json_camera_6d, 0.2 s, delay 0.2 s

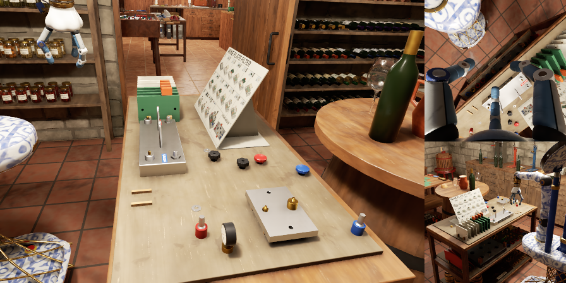R -417 -244 861, -18 75 63, 85 -20 48, 68, tips 0 -49 147, 33 19 147, -33 19 147. Base. Camera 479, 4 -89 -45
{"arm": {"position": [-0.417, -0.244, 0.861], "rotation": [-0.488, -0.625, 0.608, 0.855, -0.202, 0.478], "gripper": 0.068, "thumb": [0.000, -0.049, 0.147], "index": [0.033, 0.019, 0.147], "middle": [-0.033, 0.019, 0.147]}, "base": [0.000, 0.000, 0.000]}

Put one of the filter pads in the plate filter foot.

{"arm": {"position": [-0.394, -0.271, 0.970], "rotation": [-0.063, -0.714, 0.697, 0.990, 0.044, 0.134], "gripper": 0.037, "thumb": [0.000, -0.030, 0.147], "index": [0.022, 0.013, 0.147], "middle": [-0.022, 0.013, 0.147]}, "base": [0.000, 0.000, 0.000]}
